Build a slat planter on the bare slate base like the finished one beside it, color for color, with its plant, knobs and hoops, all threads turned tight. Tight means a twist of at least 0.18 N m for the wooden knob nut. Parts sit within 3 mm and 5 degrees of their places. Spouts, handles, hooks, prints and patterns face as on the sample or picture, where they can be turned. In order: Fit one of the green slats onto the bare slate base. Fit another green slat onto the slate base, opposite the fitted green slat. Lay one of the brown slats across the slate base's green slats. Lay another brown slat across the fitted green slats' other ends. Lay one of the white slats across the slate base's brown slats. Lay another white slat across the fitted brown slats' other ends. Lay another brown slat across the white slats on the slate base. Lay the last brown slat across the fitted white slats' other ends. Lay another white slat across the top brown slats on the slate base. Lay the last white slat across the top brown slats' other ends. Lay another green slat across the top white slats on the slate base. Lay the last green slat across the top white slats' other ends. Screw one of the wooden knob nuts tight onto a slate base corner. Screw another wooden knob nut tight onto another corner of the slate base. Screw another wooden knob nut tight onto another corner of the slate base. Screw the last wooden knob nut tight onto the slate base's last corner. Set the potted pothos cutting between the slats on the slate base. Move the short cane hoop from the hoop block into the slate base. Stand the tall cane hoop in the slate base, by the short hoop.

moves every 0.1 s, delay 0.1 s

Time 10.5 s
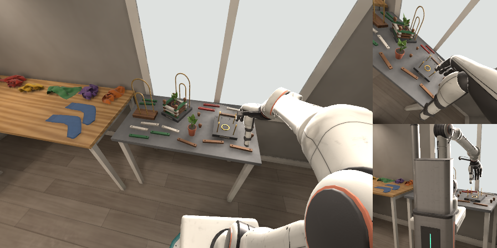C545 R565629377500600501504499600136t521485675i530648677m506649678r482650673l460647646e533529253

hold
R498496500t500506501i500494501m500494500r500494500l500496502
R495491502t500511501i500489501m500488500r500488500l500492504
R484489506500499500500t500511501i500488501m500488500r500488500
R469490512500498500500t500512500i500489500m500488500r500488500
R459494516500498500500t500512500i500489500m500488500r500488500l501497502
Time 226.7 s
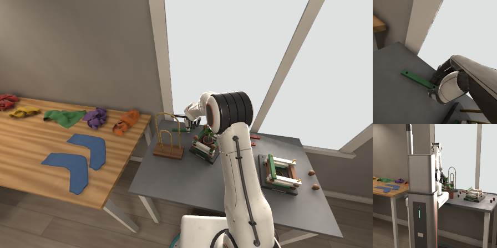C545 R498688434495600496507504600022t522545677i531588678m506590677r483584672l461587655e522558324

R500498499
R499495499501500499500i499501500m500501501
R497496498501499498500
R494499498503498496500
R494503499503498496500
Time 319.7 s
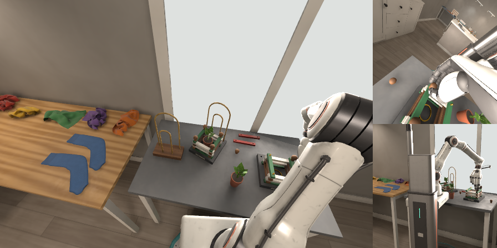C545 R629659332501600499482499402015t521550676i534584678m509589678r486558581l469559573e568544298

R502498498501545501500
R501498498501545501500
R501498498501545500500
R500498498502543500500
R500498498502533500500
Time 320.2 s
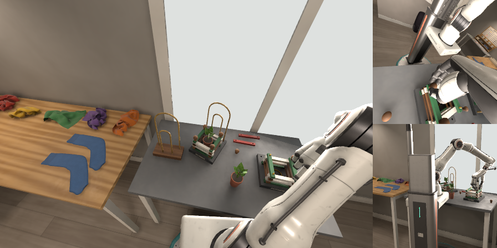C545 R629659331500600498413499450015t521550676i534584678m509589678r486560580l469559572e581551297

R500498499502523500500
R500498500501512500500
hold
R500498500501500499500
hold
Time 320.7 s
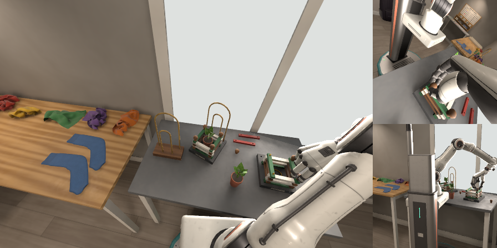C545 R629659331499600499402499478015t522550676i534584678m509589678r486560580l469559572e583550292

hold
Rt501513496i498493498m500491497r500501500
R500498500501498500500t500504499i499498499m500497499
R501498500501496500500t500499500i500501500m500501500r500499500
R501498500500494499500t500499500i500501500m500501500r500499500
R500499500500486499500t500498500i500501500m500501500
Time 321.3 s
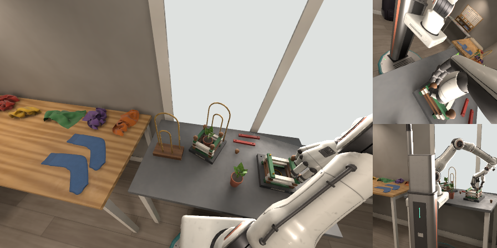C545 R629658331499600500403499476017t522549676i534586678m509590679r486560580l469559572e583550292

R500499501500477500500t500497500i500501500m500501500
R500499501500466500500t500496500i500503499m500503499
R500500501500458499500m500503499
R499500502500455499500
R499499501499454500500
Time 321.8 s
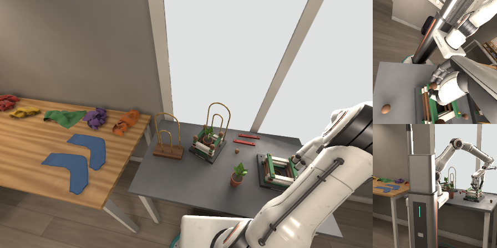C545 R630658332500600501432501427026t522545676i534590677m509594678r486559580l469559572e579550297

R499499501499454500500t500498500i500501501m500498500r500500505l500500504
R498499501499454499500t500497501m500497500r500499505l500498505
R498499500499454499500r500498510l501497508
R498499500499454500500l501498506
R498499500499454500500r500499506l501498504
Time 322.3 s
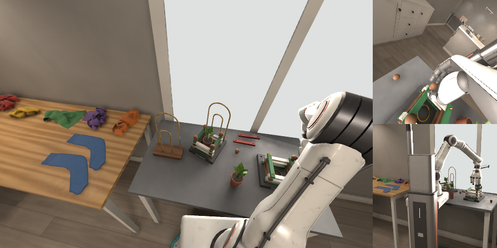C545 R629659333500600501512501401029t521542677i534591678m509592678r486558588l469556579e566542296

R497499500500454499500l500500502
R497498499500455499500i500501500l500500502
R497498499500455499500r499500502
R497499499500454500500l501500502
R497500498500454500500
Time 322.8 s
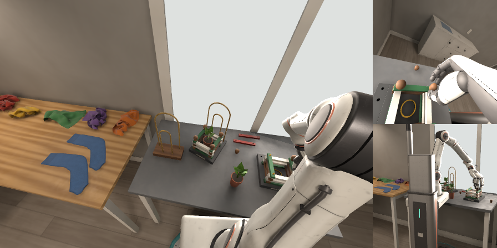C545 R628658333500600500583501445029t521541677i534592678m509592678r486557593l469556583e551533282

R497500498500455499500r500500501
R497499498500456499500
R497499498501465500500
R498499498501477500500
R499499499500488499500
